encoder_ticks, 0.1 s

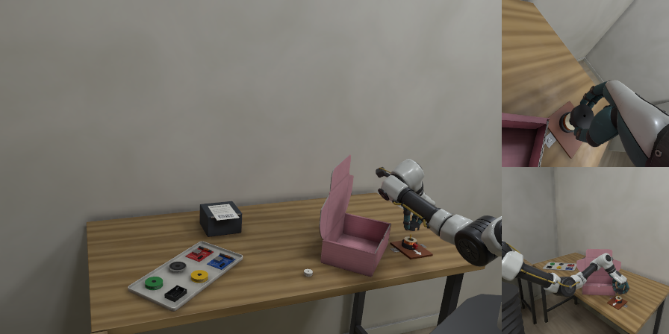R joints 42 27 58 -15 -91 74, 517 -571 889, 0 0 -100, -3 -100 0, 41, tips 13 18 124, 24 74 125, 6 74 125, -11 43 56, -22 41 51. Torso joints 342. Base. Camera -78 754 1510, 68 -66 -32, -69 -72 4
2523,2355,2711,1872,1013,2888,41,13,18,124,24,74,125,6,74,125,-11,43,56,-22,41,51,342,0,0,2048

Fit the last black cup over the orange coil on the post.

2524,2354,2705,1870,1018,2889,26,15,35,121,23,65,123,6,67,123,-11,43,56,-22,41,51,342,0,0,2048
